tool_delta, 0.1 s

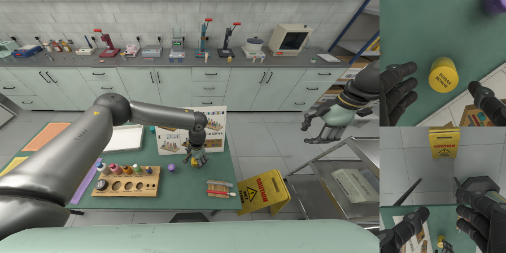R 458 388 289, 0 100 1, 3 1 -100, 36, tips 0 -28 145, 23 26 146, 0 26 146, -23 26 146. L 30 671 320, 0 100 0, -73 0 69, 69, tips 0 45 145, 23 -43 146, 0 -42 146, -23 -43 147. Base. Camera 744, 0 77 64, 100 0 0

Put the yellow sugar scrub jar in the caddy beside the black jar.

R500500500t500500500i500500500m500499500r500499500 L500500514500500500501t500500500i500500500m500500500r500500500 B500500500
